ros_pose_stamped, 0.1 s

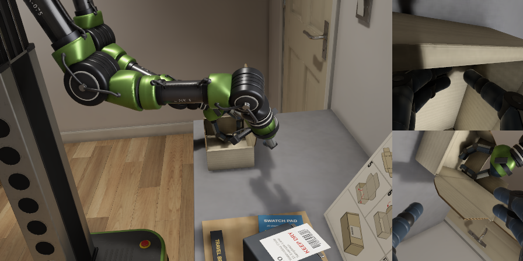R 585 -165 945, -2 82 -57, -57 46 68, 85, tips 0 -52 146, 12 51 147, -12 51 147. L 550 58 805, 48 -7 -87, 87 12 47, 14, tips 0 16 146, 12 -14 146, -12 -16 147. Base. Camera 454 -1041 1423, -3 88 -47, 100 -2 -9
right_pose: {position: {x: 0.5849, y: -0.1647, z: 0.9453}, orientation: {x: -0.267, y: 0.843, z: 0.447, w: 0.132}}
right_gripper: {position: 0.0853}
right_thumb: {thumb_x: 0.0000, thumb_y: -0.0516, thumb_z: 0.1456}
right_index: {index_x: 0.0115, index_y: 0.0509, index_z: 0.1470}
right_middle: {middle_x: -0.0115, middle_y: 0.0508, middle_z: 0.1467}
left_pose: {position: {x: 0.5495, y: 0.0578, z: 0.8049}, orientation: {x: 0.650, y: 0.717, z: 0.139, w: 0.210}}
left_gripper: {position: 0.0136}
left_thumb: {thumb_x: 0.0000, thumb_y: 0.0157, thumb_z: 0.1457}
left_index: {index_x: 0.0115, index_y: -0.0145, index_z: 0.1460}
left_middle: {middle_x: -0.0115, middle_y: -0.0156, middle_z: 0.1467}
base: {forward: 0.0000, left: 0.0000, turn_left: 0.000}

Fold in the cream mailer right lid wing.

right_pose: {position: {x: 0.5933, y: -0.1320, z: 0.9455}, orientation: {x: -0.256, y: 0.849, z: 0.445, w: 0.127}}
right_gripper: {position: 0.0852}
right_thumb: {thumb_x: 0.0000, thumb_y: -0.0526, thumb_z: 0.1455}
right_index: {index_x: 0.0115, index_y: 0.0506, index_z: 0.1470}
right_middle: {middle_x: -0.0115, middle_y: 0.0501, middle_z: 0.1466}
left_pose: {position: {x: 0.5492, y: 0.0588, z: 0.7955}, orientation: {x: 0.648, y: 0.718, z: 0.136, w: 0.214}}
left_gripper: {position: 0.0284}
left_thumb: {thumb_x: 0.0000, thumb_y: 0.0154, thumb_z: 0.1452}
left_index: {index_x: 0.0115, index_y: -0.0437, index_z: 0.1514}
left_middle: {middle_x: -0.0115, middle_y: -0.0152, middle_z: 0.1466}
base: {forward: -0.0001, left: 0.0001, turn_left: 0.000}
